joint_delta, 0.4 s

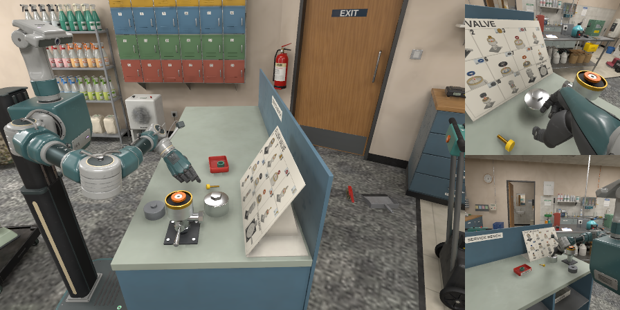R joints 83 33 -93 118 37 -104 154, 554 -57 109, 46 25 -85, 47 -88 0, 18, tips 15 23 124, 15 70 125, 6 44 75, -10 40 66, -22 39 59. Torso joints 688. Base. Camera 699 -909 648, 0 89 -46, 100 0 -1

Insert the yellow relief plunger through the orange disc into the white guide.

R413379455411363463673501t500500500i500500500m500500500r500500500l500500500 B500500500
